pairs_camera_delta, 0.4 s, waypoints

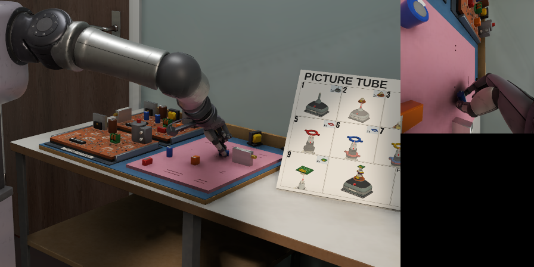R 63 47 1658, 46 87 17, 16 -27 95, 5, tips 13 26 104, 13 50 105, 6 37 58, -8 34 52. Base. Camera 550, 3 -96 -28

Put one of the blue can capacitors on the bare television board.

position x=-6 y=-15 z=+1 rotation rx=-0.6 ry=+10.5 rz=+2.9 grip=-5 thumb thumb_x=+1 thumb_y=+8 thumb_z=-2 index index_x=+1 index_y=-7 index_z=-2 middle middle_x=+0 middle_y=+0 middle_z=-3 ring ring_x=+0 ring_y=+0 ring_z=-3 | base forward=+0 left=+0 turn_left=+0.0
